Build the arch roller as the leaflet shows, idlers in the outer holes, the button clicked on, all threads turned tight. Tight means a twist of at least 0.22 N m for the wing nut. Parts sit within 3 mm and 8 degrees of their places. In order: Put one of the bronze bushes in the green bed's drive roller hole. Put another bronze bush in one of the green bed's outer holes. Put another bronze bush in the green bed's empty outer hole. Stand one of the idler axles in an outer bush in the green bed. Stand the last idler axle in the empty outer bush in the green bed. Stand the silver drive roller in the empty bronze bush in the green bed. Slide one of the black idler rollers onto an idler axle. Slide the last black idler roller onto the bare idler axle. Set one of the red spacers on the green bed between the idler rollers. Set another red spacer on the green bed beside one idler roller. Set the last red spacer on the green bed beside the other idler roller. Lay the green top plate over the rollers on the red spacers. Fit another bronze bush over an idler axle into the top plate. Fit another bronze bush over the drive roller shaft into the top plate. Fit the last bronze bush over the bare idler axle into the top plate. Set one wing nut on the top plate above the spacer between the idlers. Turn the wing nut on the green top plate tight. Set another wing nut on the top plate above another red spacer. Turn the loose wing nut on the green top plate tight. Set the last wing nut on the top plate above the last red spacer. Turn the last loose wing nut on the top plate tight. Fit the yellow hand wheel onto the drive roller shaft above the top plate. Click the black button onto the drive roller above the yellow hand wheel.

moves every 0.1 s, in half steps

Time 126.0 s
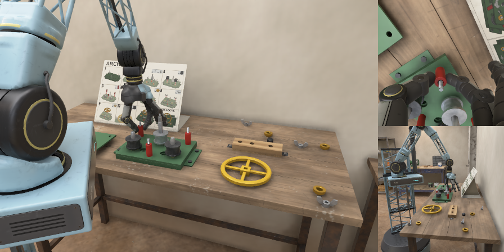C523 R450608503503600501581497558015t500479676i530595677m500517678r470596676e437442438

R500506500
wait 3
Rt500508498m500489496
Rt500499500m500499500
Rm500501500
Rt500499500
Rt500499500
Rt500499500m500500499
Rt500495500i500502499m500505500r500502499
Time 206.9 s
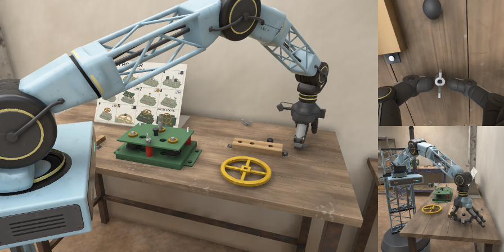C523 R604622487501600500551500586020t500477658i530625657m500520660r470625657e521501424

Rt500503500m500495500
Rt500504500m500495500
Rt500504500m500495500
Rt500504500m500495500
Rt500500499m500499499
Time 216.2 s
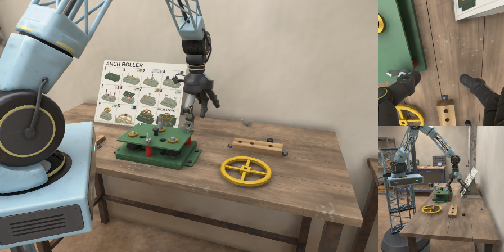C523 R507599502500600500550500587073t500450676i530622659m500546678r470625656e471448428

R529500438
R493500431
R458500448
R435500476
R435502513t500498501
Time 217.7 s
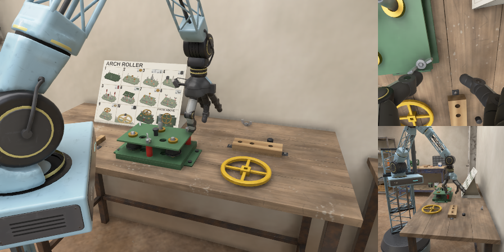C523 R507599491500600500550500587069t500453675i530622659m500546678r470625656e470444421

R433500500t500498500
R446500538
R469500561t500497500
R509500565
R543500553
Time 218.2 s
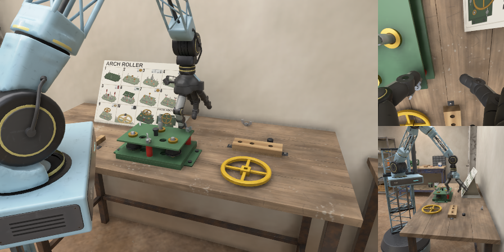C523 R497599500500600500550500587074t500449676i530622659m500546678r470625656e466445427

R565500519
R566500485t500502500
R546500453t500503500
R517500431t500503501
R477500436
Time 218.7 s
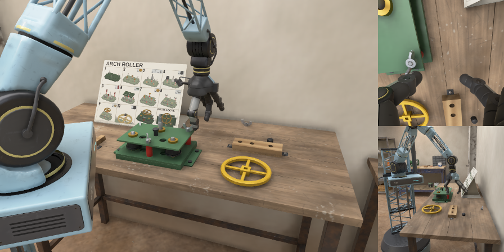C523 R509599493500600500550500587070t500453676i530622659m500546678r470625656e472446424

R447500456
R434502494t500498500
R438502527t500497500
R463500555
R496500567t500498500
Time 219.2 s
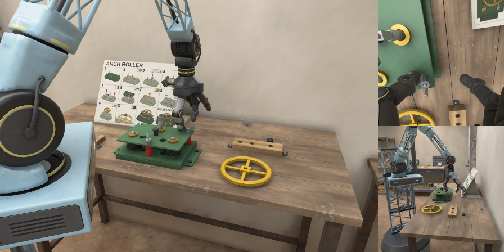C523 R497599497500600500550500587073t500450676i530622659m500546678r470625656e466444424

R534500557
R560500532
R566498494t500502500
R555500460
R524500438t500502499
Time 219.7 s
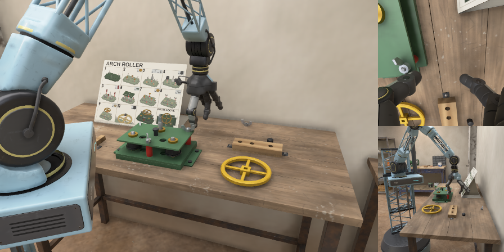C523 R510600498500600500550500587072t500451676i530622659m500546678r470625656e472448426

R491500432
R456500449
R436500479
R436502518
R450500547t500498501
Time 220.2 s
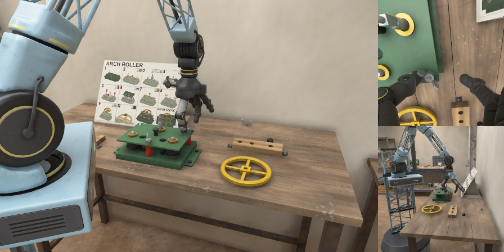C523 R498600493500600500550500587071t500452675i530622659m500546678r470625656e467443422

R481500556
R510500550
R527500534
R529500522
R528498512t500504500
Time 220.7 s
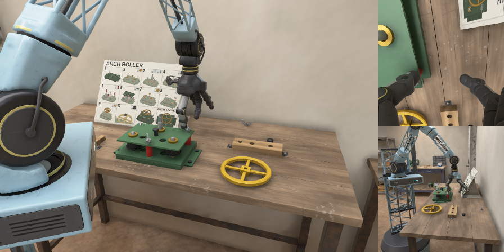C523 R500600502500600500550500587076t500447676i530622659m500546678r470625656e468447428

R525500505
R521500503t500507499
R521500500t500509499
Rt500510499
R514498499t500512499
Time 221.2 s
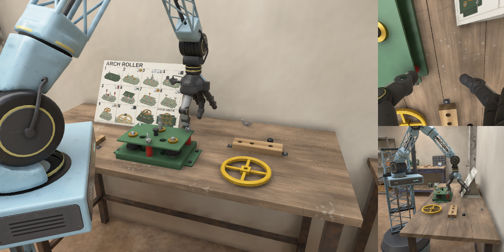C523 R503600503499600500551501586078t500445676i530622659m500546678r470625656e470448429

Rt500513499
Rt500514499
Rt500515499
Rt500516499
Rt500517499
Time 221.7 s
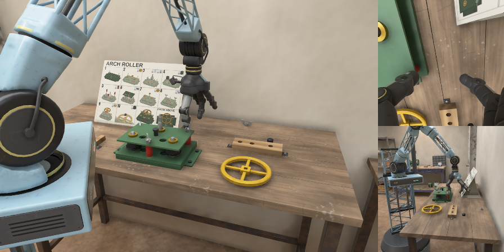C523 R503600503499600500552500586076t500447676i530622659m500546678r470625656e470448429

Rt500517498
Rt500516498
Rt500514498
hold
hold
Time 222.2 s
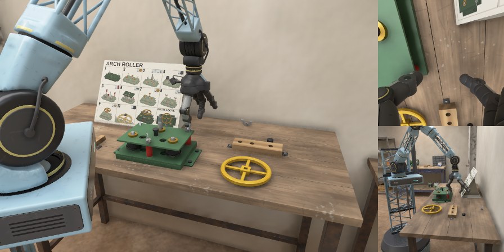C523 R503600503500600500552500586069t500454675i530622659m500546678r470625656e470448429

R498498499t500509498i500502498m500500499
R488496497t500505494m500496494
R481488493t500503489m500493489
R480480491t500503485i500503497m500490485
R488468493t500506487m500490487
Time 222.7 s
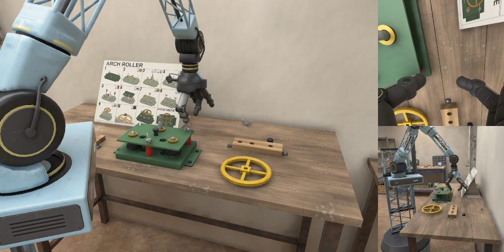C523 R499597502500600500550500587051t500462664i530621660m500536665r470625656e467446427

R502462501500496500500t500506492m500490493
R528468516498482499500m500496497
R554482531498464496500t500503499m500497499
R571498541499446495500t500503501m500496500
R574510543499434495500t500494506m500496499r500499501
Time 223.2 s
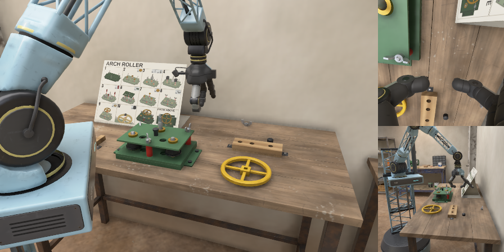C523 R511592509503600500521500598036t500469657i530621661m500528660r470625656e471447426

R573516542500430493500t500503500i500501499m500486496r500494505
R568520542500428493500t500501500i500504496m500499500r500500501
R564520537502428492500t500508496i500502498m500494498r500497503
R562520536502428492500t500503499i500505496m500506502r500503498
R562520533504428493500i500503497
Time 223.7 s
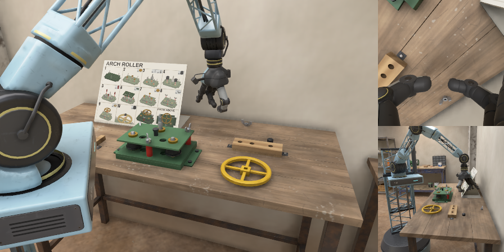C523 R528597519507600503456500590028t500472657i530620661m500523659r470624658e486459429

R559522534504428493500i500505496
R562522533506428494500i500505496
R561522535506426494500
R563524534507426495500i500503497
R563526534507428495500
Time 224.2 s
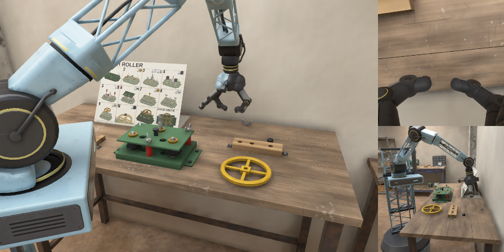C523 R544603529506599513409500542032t500472657i530624657m500527660r470623658e503474426

R568526535506430497500e574584480
R567528536508434498500
R564530533507444500500
R555528529505454499500
R541526526505466499500
